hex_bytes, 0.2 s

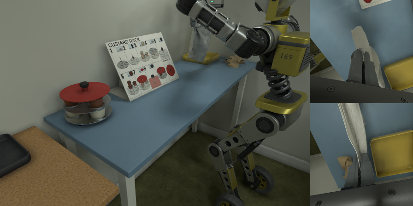R 368 141 1426, 0 100 0, -79 0 62, 2. L 211 143 1227, 1 100 7, -25 -6 97, 2. Base. Camera 463, 0 46 89, 100 0 0

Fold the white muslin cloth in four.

800800800800800800FF78007F57FF81581B63BFEE800800800
